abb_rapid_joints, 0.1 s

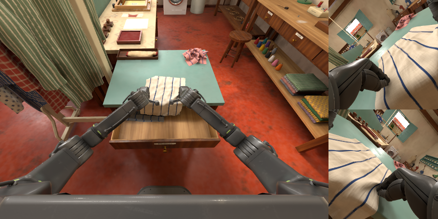R joints 35 21 -48 87 1 -61 50, 616 -97 813, 25 0 -97, 97 2 25, 0, tips 13 36 104, 20 41 105, 6 40 105, -8 36 47, -18 35 43. L joints 35 22 -50 88 -1 -61 54, 614 97 812, 27 0 -96, -96 -1 -27, 0, tips 12 -38 103, 20 -40 105, 5 -42 105, -8 -36 47, -19 -36 43. Torso joints 720. Base. Head 0 54. Camera 125 0 1380, 58 0 -81, 0 -100 0
T_ROB_R: MoveAbsJ [34.6,20.6,-48.4,87.4,0.8,-60.7,50.5], vmax, fine, tool0;
T_ROB_R: g_MoveTo 0.0;
T_ROB_R: Set_thumb [12.8,36.3,103.9];
T_ROB_R: Set_index [20.0,40.6,105.1];
T_ROB_R: Set_middle [5.9,40.5,105.3];
T_ROB_R: Set_ring [-8.2,36.3,47.0];
T_ROB_R: Set_little [-18.0,35.0,42.9];
T_ROB_L: MoveAbsJ [34.6,21.6,-50.2,88.2,-1.0,-60.6,54.4], vmax, fine, tool0;
T_ROB_L: g_MoveTo 0.0;
T_ROB_L: Set_thumb [12.3,-37.8,103.5];
T_ROB_L: Set_index [19.9,-40.3,105.0];
T_ROB_L: Set_middle [5.1,-41.6,104.9];
T_ROB_L: Set_ring [-8.3,-36.4,47.0];
T_ROB_L: Set_little [-18.6,-35.5,42.9];
Set_torso [719.7];
Set_base [0.0,0.0,0.0];
Set_head [0.0,54.5];

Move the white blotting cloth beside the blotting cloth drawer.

T_ROB_R: MoveAbsJ [35.7,19.6,-48.4,84.1,0.8,-58.7,50.1], vmax, fine, tool0;
T_ROB_R: Set_thumb [13.6,46.2,100.1];
T_ROB_R: Set_index [18.3,34.7,102.9];
T_ROB_R: Set_middle [4.9,35.9,102.9];
T_ROB_R: Set_ring [-8.3,36.5,47.6];
T_ROB_R: Set_little [-17.8,35.0,43.0];
T_ROB_L: MoveAbsJ [35.9,20.6,-50.2,85.0,-0.3,-59.1,53.7], vmax, fine, tool0;
T_ROB_L: Set_thumb [13.5,-44.6,100.1];
T_ROB_L: Set_index [18.7,-35.2,103.0];
T_ROB_L: Set_middle [4.7,-37.4,102.5];
T_ROB_L: Set_ring [-8.4,-36.2,47.5];
T_ROB_L: Set_little [-18.4,-35.5,43.0];
Set_base [-0.1,0.0,0.0];
Set_head [0.1,54.4];
